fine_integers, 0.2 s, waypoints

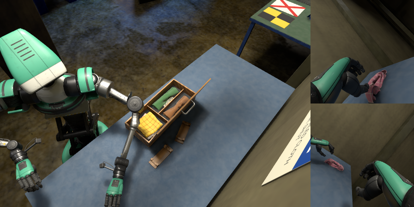R 523 -97 1026, 58 23 -78, 72 30 62, 35, tips 15 22 124, 21 72 126, 4 72 125, -13 72 121, -28 75 110. L 691 212 928, 71 -29 -64, -59 24 -77, 35, tips 15 -21 124, 21 -72 125, 4 -72 125, -12 -72 122, -27 -75 109. Base. Camera 884 379 2069, -55 15 -82, 24 97 2
52299,-9715,102565,14823,22074,7620,3505,1479,2157,12395,2088,7154,12558,372,7170,12509,-1273,7240,12141,-2772,7452,10962,69101,21206,92794,-13865,20602,-9698,3521,1501,-2149,12403,2119,-7167,12524,405,-7174,12537,-1220,-7214,12165,-2729,-7455,10929,0,0,0

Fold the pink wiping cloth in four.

52343,-9659,102602,14816,22070,7627,3510,1490,2141,12397,2085,7160,12556,374,7177,12506,-1270,7197,12137,-2767,7471,10962,70898,22374,91789,-13695,20364,-9966,3534,1511,-2132,12405,2117,-7171,12522,408,-7235,12531,-1218,-7218,12162,-2735,-7469,10929,4,3,0
